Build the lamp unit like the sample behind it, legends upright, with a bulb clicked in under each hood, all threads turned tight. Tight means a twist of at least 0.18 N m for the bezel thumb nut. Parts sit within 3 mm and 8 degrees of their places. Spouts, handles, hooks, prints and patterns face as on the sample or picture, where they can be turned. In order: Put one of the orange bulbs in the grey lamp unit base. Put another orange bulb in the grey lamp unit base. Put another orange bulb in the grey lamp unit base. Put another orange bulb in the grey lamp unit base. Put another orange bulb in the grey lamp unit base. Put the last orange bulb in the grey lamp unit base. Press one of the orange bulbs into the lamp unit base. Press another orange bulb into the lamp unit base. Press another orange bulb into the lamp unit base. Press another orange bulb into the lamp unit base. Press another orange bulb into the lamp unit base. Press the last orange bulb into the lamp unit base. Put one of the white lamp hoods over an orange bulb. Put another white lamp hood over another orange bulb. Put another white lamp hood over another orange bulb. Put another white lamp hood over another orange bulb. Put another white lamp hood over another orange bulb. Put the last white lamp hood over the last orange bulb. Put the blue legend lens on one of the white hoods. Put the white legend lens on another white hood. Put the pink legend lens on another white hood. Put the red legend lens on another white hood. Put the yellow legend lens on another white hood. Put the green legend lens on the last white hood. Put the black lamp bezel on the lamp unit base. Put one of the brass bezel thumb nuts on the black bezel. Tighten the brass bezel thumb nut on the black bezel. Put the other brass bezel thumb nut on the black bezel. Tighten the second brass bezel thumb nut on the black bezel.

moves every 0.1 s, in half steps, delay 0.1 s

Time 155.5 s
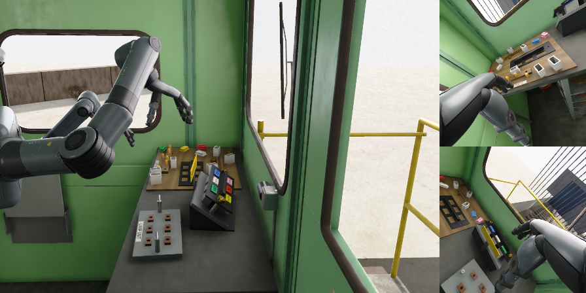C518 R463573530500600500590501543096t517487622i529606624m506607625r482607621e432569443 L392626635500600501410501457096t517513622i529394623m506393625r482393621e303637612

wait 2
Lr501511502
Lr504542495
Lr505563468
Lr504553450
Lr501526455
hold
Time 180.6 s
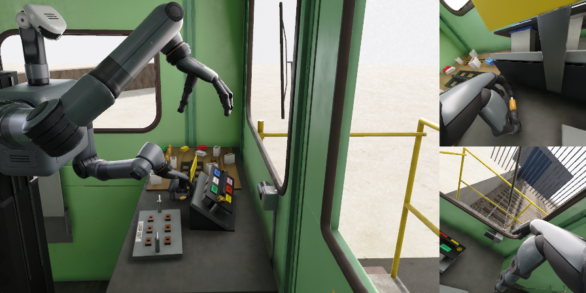C518 R493554487499600500600501496096t517487622i529606623m506607625r482607621e424549425 L468659569513598484434496425014t518475608i526433609m506456568r487459561e370637600

L500504500
L500504500
hold
L500504500
L500504500
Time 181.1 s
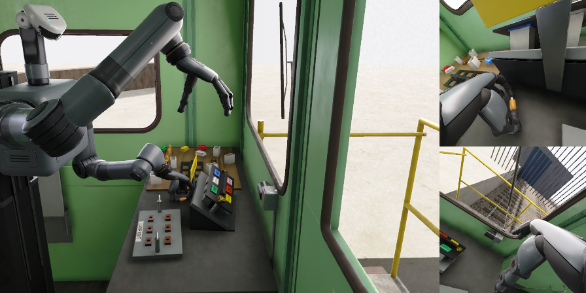C518 R493554487499600500600501496096t517487622i529606623m506607625r482607621e424549425 L468660569512598484434496425014t518475608i526433609m506456568r487459561e369637600

hold
L500502500
L500504500
L500500500
hold
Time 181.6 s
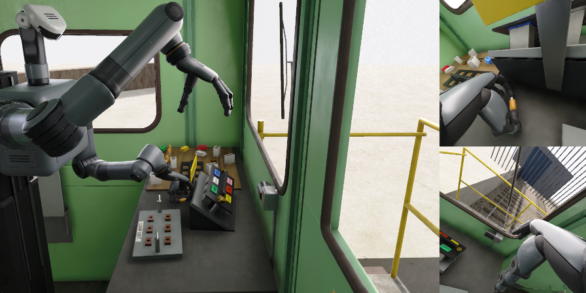C518 R493554487499600500600501496096t517487622i529606623m506607625r482607621e424549425 L468660569513598484434496425014t518475608i526434609m506456568r487459561e369637600

hold
hold
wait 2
Lt499500500
Li500501499
Lt501500500i500499500
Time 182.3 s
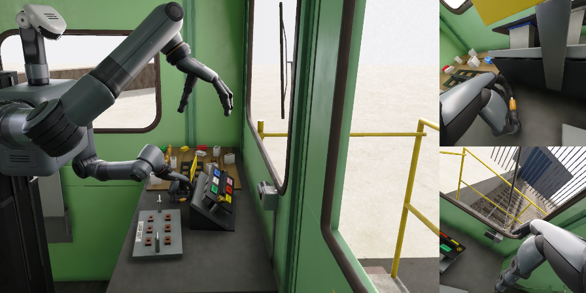C518 R493554487499600500600501496096t517487622i529606623m506607625r482607621e424549425 L468660569513598484434496425014t517476608i526434609m506456568r487459561e369637600

Lt501501500
Lt501502500i500498500
Lt500503500i500498500
Lt500504500i501496500
Lt500505500i501492500m500500503r500501503
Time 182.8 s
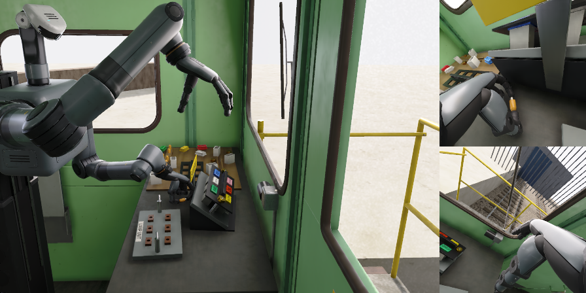C518 R493554487499600500600501496096t517487622i529606623m506607625r482607621e424549425 L468660569513598484434496425018t518479608i526431609m506456568r487459561e369637600

Li501491500m500500505r500501504
Lm500500505r500501505
Lt499501500i500495500m500500504
Lr500500502
Li500499500
L500490500r500500501
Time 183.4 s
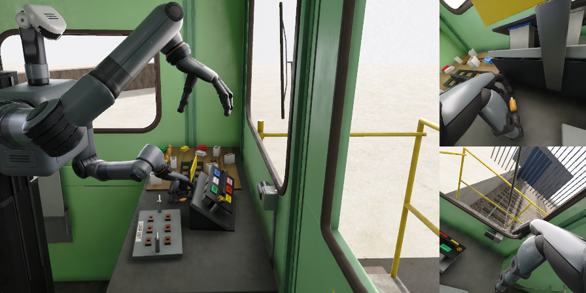C518 R493554487499600500600501496096t517487622i529606623m506607625r482607621e424549425 L468660569513598484434496425027t517483608i527422609m506457574r487460566e369637600

L498476500i500501501
L498464500i500503501
L500458500i500503500
L500458500
L500462500
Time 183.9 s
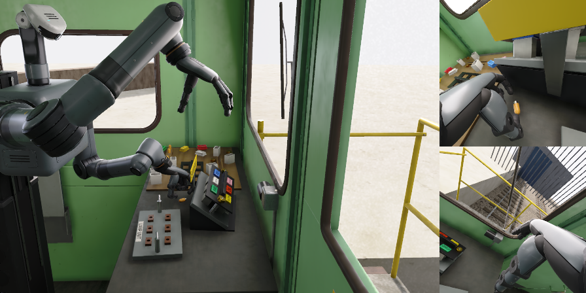C518 R493554487499600500600501496096t517487622i529606623m506607625r482607621e424549425 L468652569513598483434496425026t517483608i527424609m506457574r487460567e372637599

L500474502
hold
hold
L500496500
L500480500t500495500i499505500
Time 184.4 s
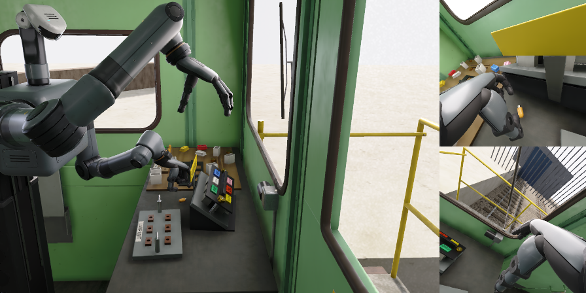C518 R493554487499600500600501496096t517487622i529606623m506607625r482607621e424549425 L468648570512598483434496425026t517483608i527424609m506457574r487460567e373637598

L500458500
L500434500e539500492
L500416500500502502500t500497500i499505500e555498489
L500414500505510503500i499505500e564496484
L502422498509518507500t500498500e551500437
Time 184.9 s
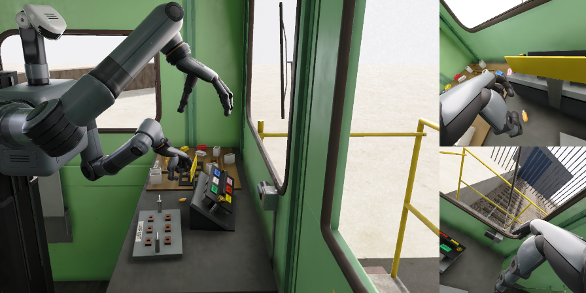C518 R493553487499600500600501496096t517487622i529606623m506607625r482607621e424549424 L468632570512598484433496426017t517478608i526431609m506457574r487460567e384637595

L502442498514526510500t500498500e530500412
L501460496518532511500t500497500e519496420
L501468496520534509500t500500499i500502499r500500499e517492441
L502470498520534509500t500499500i500500501r500499500e517492453
L500472498521534507500t500500499i500501500r500500499e517492465
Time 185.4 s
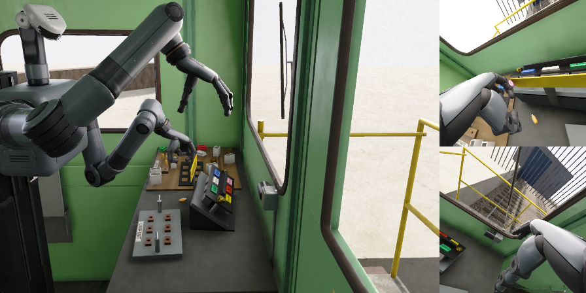C518 R493554486499600500600501496096t517487622i529606623m506607625r482607621e424550425 L468620569502600495418498443012t517475608i526434609m506457574r487460567e390637579

L497474496521536505500t500498499i500502499m500500498r500500498e513494478
L493488495521536505500t500499500i500499500m500500501r500500501e506500509
L489504496523534502500r500500501e496506541
L489518498522534500500e482510554
L491526497520534501500
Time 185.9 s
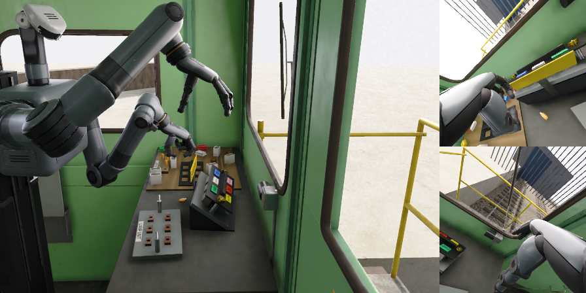C518 R493554486499600500600501496096t517487622i529606623m506607625r482607621e424550425 L467616569498599515404503472011t517473607i526434609m506457575r487460566e392636578

L491530497520534501500
L491530495522534498500
L491530497521534495500
L491532497519534495500
L491532497519534493500
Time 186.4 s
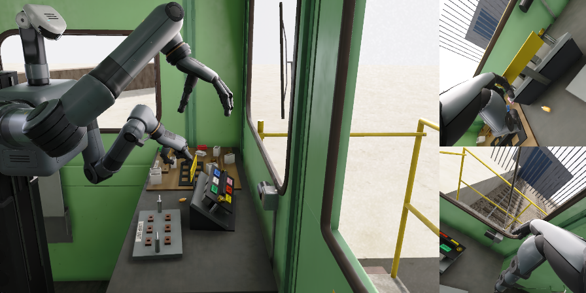C518 R493554487499600500600501496096t517487622i529606623m506607625r482607621e424550425 L465623569508594534400507504011t517473608i526434609m506457575r487460567e383638591

L492532499519534491500e447494551
L490530500519534491500e444490554
L490530500518534489500
L492530499518534487500
L492532501516534487500
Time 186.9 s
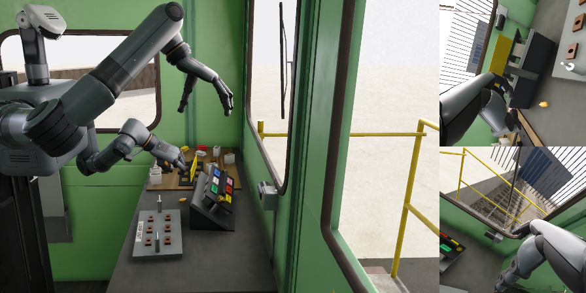C518 R493554487499600500600501496096t517487622i529606623m506607625r482607621e424549425 L463632568530583546409511540011t517473608i526434609m506457575r487460567e368634610

L492532501516534485500
L492534501514534486500
L492544501512528486500
L492554501508522489500
L494554499
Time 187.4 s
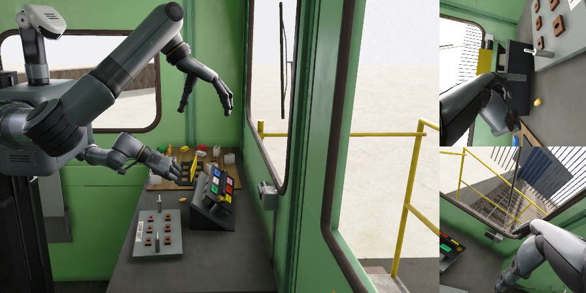C518 R493554487499600500600501496096t517487622i529606623m506607625r482607621e424549425 L462641568553572544426514566011t517473608i526434609m506457575r487460567e357624626

L496546499
L500526500500500500500
L500508500
hold
hold
